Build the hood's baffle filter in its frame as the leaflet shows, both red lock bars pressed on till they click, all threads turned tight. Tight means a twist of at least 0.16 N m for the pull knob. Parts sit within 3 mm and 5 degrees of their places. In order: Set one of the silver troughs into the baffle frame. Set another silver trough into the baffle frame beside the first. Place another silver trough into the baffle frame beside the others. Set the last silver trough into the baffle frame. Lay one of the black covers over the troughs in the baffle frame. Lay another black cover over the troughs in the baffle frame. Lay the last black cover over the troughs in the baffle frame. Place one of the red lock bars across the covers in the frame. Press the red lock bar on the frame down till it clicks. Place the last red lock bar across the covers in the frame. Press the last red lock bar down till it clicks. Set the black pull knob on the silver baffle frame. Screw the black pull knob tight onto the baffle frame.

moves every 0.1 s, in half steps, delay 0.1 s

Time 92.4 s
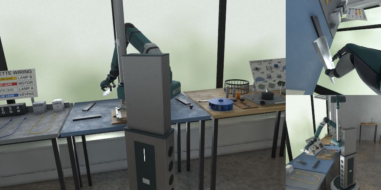C515 R420608689509577563401500515022t515520625i516570626m507544564e477492617

Rm500501499
hold
R501500502
hold
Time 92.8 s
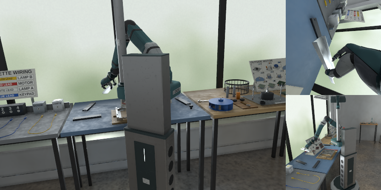C515 R421604687509577563401500514022t515520624i516570626m507545563e478489615

B500500505
B500500519
R499500498 B500500536
R497500497 B500500545
